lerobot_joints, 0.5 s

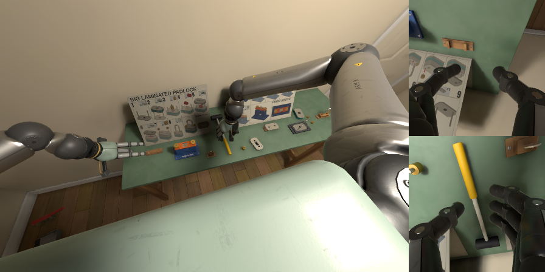R joints 92 46 -120 109 -61 -10 73, 468 -247 954, 4 0 -100, 21 98 1, 34, tips 0 -27 145, 23 25 147, 0 24 146, -23 25 147. L joints 71 69 -85 122 -64 -17 44, 468 268 1018, 25 -19 -95, 8 98 -18, 44, tips 0 31 145, 23 -103 129, 0 -30 147, -23 -103 129. Torso joints 890. Base. Head -16 58. Camera 121 -19 1602, 50 -15 -85, -28 -96 0
{"right_j1.pos": 91.7, "right_j2.pos": 45.7, "right_j3.pos": -119.7, "right_j4.pos": 109.3, "right_j5.pos": -61.4, "right_j6.pos": -10.1, "right_j7.pos": 73.0, "right_grip.pos": 27, "right_thumb_x.pos": 0.0, "right_thumb_y.pos": -26.8, "right_thumb_z.pos": 144.8, "right_index_x.pos": 23.0, "right_index_y.pos": 25.1, "right_index_z.pos": 146.6, "right_middle_x.pos": 0.0, "right_middle_y.pos": 24.4, "right_middle_z.pos": 146.2, "right_ring_x.pos": -23.0, "right_ring_y.pos": 24.9, "right_ring_z.pos": 146.5, "left_j1.pos": 70.8, "left_j2.pos": 68.9, "left_j3.pos": -85.4, "left_j4.pos": 122.4, "left_j5.pos": -63.6, "left_j6.pos": -16.9, "left_j7.pos": 44.4, "left_grip.pos": 35, "left_thumb_x.pos": 0.0, "left_thumb_y.pos": 31.5, "left_thumb_z.pos": 144.8, "left_index_x.pos": 23.0, "left_index_y.pos": -102.5, "left_index_z.pos": 129.0, "left_middle_x.pos": 0.0, "left_middle_y.pos": -30.1, "left_middle_z.pos": 146.6, "left_ring_x.pos": -23.0, "left_ring_y.pos": -102.5, "left_ring_z.pos": 128.9, "t1.pos": 890.4, "forward.pos": 0.0, "left.pos": 0.0, "turn_left.pos": 0.0, "pan.pos": -16.4, "tilt.pos": 58.5}

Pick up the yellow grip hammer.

{"right_j1.pos": 87.0, "right_j2.pos": 46.5, "right_j3.pos": -122.1, "right_j4.pos": 104.6, "right_j5.pos": -55.3, "right_j6.pos": -12.6, "right_j7.pos": 58.8, "right_grip.pos": 27, "right_thumb_x.pos": 0.0, "right_thumb_y.pos": -26.4, "right_thumb_z.pos": 144.7, "right_index_x.pos": 23.0, "right_index_y.pos": 25.2, "right_index_z.pos": 146.6, "right_middle_x.pos": 0.0, "right_middle_y.pos": 25.4, "right_middle_z.pos": 146.5, "right_ring_x.pos": -23.0, "right_ring_y.pos": 25.2, "right_ring_z.pos": 146.6, "left_j1.pos": 70.8, "left_j2.pos": 68.9, "left_j3.pos": -85.4, "left_j4.pos": 122.4, "left_j5.pos": -63.7, "left_j6.pos": -17.0, "left_j7.pos": 44.5, "left_grip.pos": 35, "left_thumb_x.pos": 0.0, "left_thumb_y.pos": 31.4, "left_thumb_z.pos": 144.8, "left_index_x.pos": 23.0, "left_index_y.pos": -102.6, "left_index_z.pos": 128.8, "left_middle_x.pos": 0.0, "left_middle_y.pos": -30.2, "left_middle_z.pos": 146.6, "left_ring_x.pos": -23.0, "left_ring_y.pos": -102.6, "left_ring_z.pos": 128.8, "t1.pos": 890.4, "forward.pos": 0.0, "left.pos": -0.1, "turn_left.pos": 0.0, "pan.pos": -16.2, "tilt.pos": 58.4}
